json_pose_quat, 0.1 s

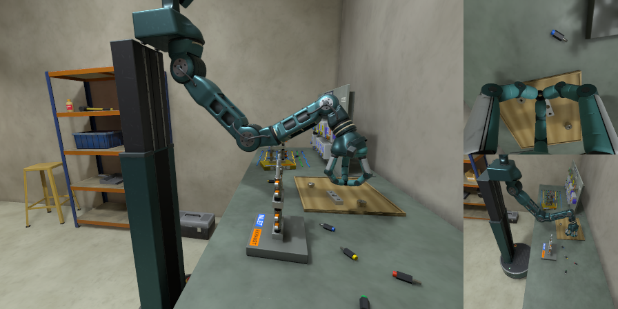R 607 -126 105, -1 0 -100, -75 66 1, 12, tips 0 -15 136, 11 6 136, -13 8 136. Base. Camera 410 -810 342, -21 96 -20, 98 21 -3
{"arm": {"position": [0.607, -0.126, 0.105], "rotation": [0.003, 0.414, -0.910, -0.002], "gripper": 0.012, "thumb": [0.000, -0.015, 0.136], "index": [0.011, 0.006, 0.136], "middle": [-0.013, 0.008, 0.136]}, "base": [0.000, 0.000, 0.000]}

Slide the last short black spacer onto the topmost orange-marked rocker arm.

{"arm": {"position": [0.569, -0.168, 0.122], "rotation": [0.012, 0.339, -0.941, -0.004], "gripper": 0.008, "thumb": [0.000, -0.013, 0.135], "index": [0.009, 0.005, 0.134], "middle": [-0.011, 0.007, 0.135]}}
